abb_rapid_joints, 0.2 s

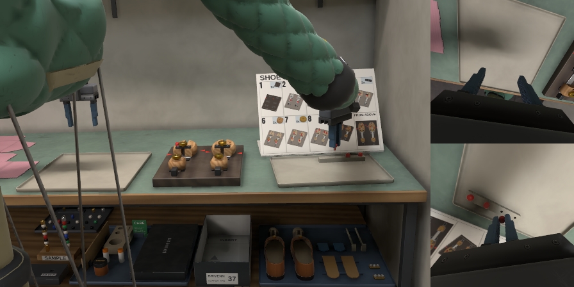R joints 42 27 -34 55 41 -85 126, 927 -421 66, 0 0 -100, -88 47 -1, 13. L joints 46 60 -72 114 62 -79 70, 626 326 173, 0 0 -100, 30 -95 0, 70. Torso joints 945. Base. Camera -509 -623 507, 88 38 -29, 38 -92 -5
T_ROB_R: MoveAbsJ [42.1,27.0,-34.0,54.9,40.8,-84.6,126.4], vmax, fine, tool0;
T_ROB_R: g_MoveTo 12.5;
T_ROB_L: MoveAbsJ [46.3,60.1,-72.3,113.8,62.0,-79.1,70.3], vmax, fine, tool0;
T_ROB_L: g_MoveTo 70.0;
Set_torso [944.7];
Set_base [0.0,0.0,0.0];

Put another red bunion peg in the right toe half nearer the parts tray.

T_ROB_R: MoveAbsJ [41.9,27.9,-34.6,61.3,41.6,-89.0,130.4], vmax, fine, tool0;
T_ROB_R: g_MoveTo 0.0;
T_ROB_L: MoveAbsJ [46.3,60.1,-72.3,113.7,62.0,-79.1,70.3], vmax, fine, tool0;
Set_base [-0.1,0.0,0.0];
